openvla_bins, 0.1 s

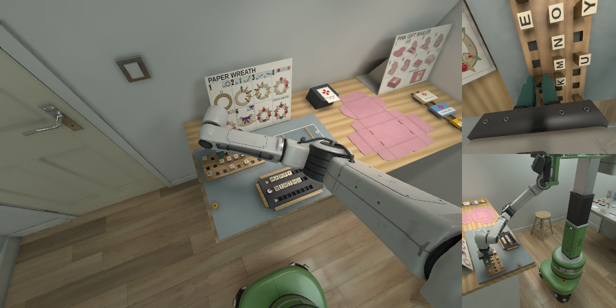R -50 -4 705, 1 48 87, 34 82 -46, 17. Base. Head -20 61. Camera 670, 0 -49 -87

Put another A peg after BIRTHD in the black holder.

128 126 124 128 128 128 27 128 128 128 128 128
